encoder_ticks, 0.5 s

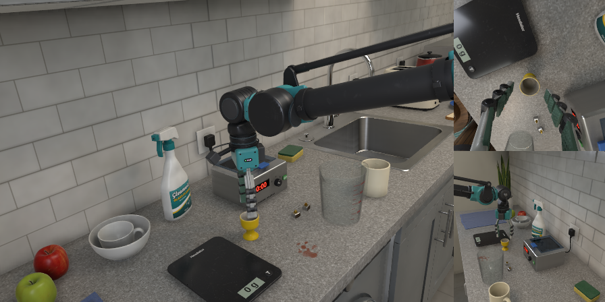R joints 86 14 105 0 90 -52, 252 -632 100, 0 0 -100, -56 -83 0, 68. Camera 817 -70 564, -62 -69 -37, -72 69 -8
3027,2212,3246,2050,3072,1460,68

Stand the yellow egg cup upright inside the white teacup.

3028,2219,3271,2049,3073,1458,68
